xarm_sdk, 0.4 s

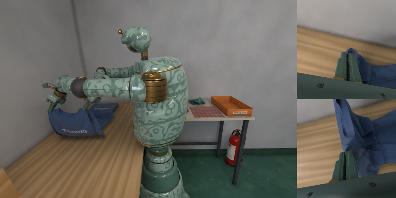R 442 -82 1053, 67 -11 -74, -18 -98 -2, 3. L 652 -113 1051, 62 -8 -78, -16 -99 -3, 3. Base. Camera 148 773 1357, -12 -94 -31, -99 14 -4
right.set_servo_cartesian([441.9, -81.9, 1052.7, -178.6, -42.4, -11.2])
right.set_gripper_position(19)
left.set_servo_cartesian([652.1, -113.0, 1051.2, -178.1, -38.5, -10.4])
left.set_gripper_position(22)
base.move(0.0, 0.0, 0.0)

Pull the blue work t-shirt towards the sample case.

right.set_servo_cartesian([451.4, -25.2, 999.7, -180.4, -42.6, -9.6])
right.set_gripper_position(43)
left.set_servo_cartesian([661.8, -56.2, 998.1, -179.2, -37.3, -9.7])
left.set_gripper_position(44)
base.move(-0.1, 0.0, 0.0)
